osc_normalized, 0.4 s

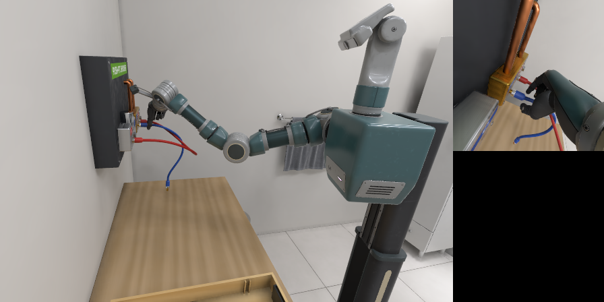R 756 -338 373, 34 -17 -93, 26 -93 27, 14, tips 15 27 124, 15 68 125, 6 44 74, -10 40 66, -21 39 60. Base. Camera 418 647 635, 0 -94 -34, -100 -3 6

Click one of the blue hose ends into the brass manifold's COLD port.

[0.002, 0.000, -0.019, 0.006, -0.039, 0.003, 0.74, 0.000, 0.013, 0.001, 0.000, 0.000, 0.000, 0.000, 0.000, 0.000, 0.000, 0.000, 0.000, 0.000, 0.000, 0.000, 0.000, 0.000, 0.000]
